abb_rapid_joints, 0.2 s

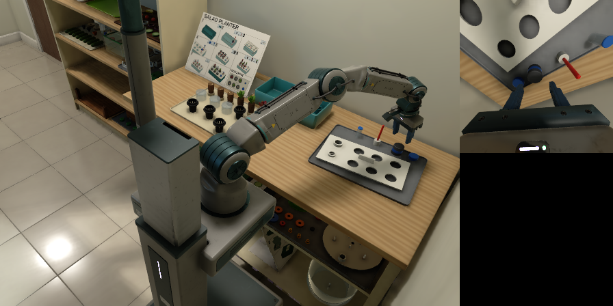R joints 13 65 -28 47 30 58 -12, 753 -302 93, 24 -10 -96, 40 92 0, 53. Torso joints 516. Base. Camera -504 -473 906, 59 47 -66, 65 -76 4
MoveAbsJ [13.4,64.8,-27.7,46.7,29.5,58.1,-12.1], vmax, fine, tool0;
g_MoveTo 53.5;
Set_torso [516.1];
Set_base [0.0,0.0,0.0];

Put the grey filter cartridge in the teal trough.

MoveAbsJ [13.7,66.0,-27.7,44.6,29.5,58.3,-11.3], vmax, fine, tool0;
Set_base [-0.1,0.0,0.0];
